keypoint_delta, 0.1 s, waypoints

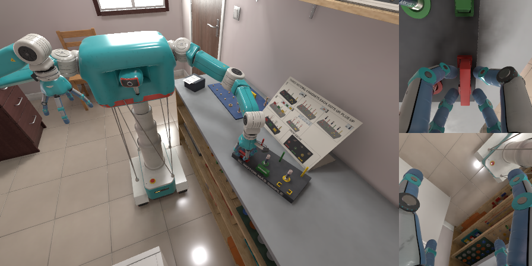R -476 421 554, 0 100 0, 94 0 35, 126, tips 0 -73 123, 72 0 123, 0 72 123, -72 0 123. L 223 687 563, 0 100 -1, -6 -1 -100, 32, tips 0 23 123, 23 0 123, 0 -23 123, -23 0 123. Base. Camera 745, 1 70 72, 100 -2 0

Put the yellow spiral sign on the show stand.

R500500500i500500500r500500500 L501478499499500496499499505i500500500m500500500r500500500 B500500500
